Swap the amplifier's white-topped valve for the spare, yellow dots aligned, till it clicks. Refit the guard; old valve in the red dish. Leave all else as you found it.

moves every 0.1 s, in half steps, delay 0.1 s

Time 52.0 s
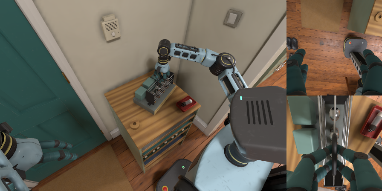C550 R523649408499600500581501441000t518496631i519505631m481504631r481495630e596608387 L434593269500600500575500566112t519566631i519434631m481434631r481566631e485575225

hold
R502498498
R504500498500498500500
R504504498
R502508498
R502512498
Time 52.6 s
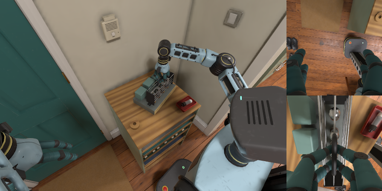C550 R523650408499600500581500442000t518496631i519505631m481504631r481495630e597609387 L434593269500600500575500566112t519566631i519434631m481434631r481566631e485575225

R502518498
R504522498
R504516500
hold
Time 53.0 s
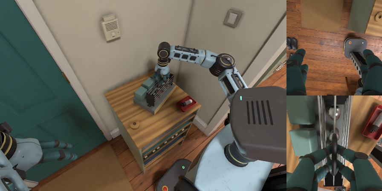C550 R523654408499600500581500442000t518496631i519505631m481504631r481495630e597610388 L434593269500600500575500566112t519566631i519434631m481434631r481566631e485575225

R502500498
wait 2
R502500500t500503498i500494497m500495497r500506497
Rt500499500i500501500m500501500r500499500
Rt500488500i500512500m500512500r500487500
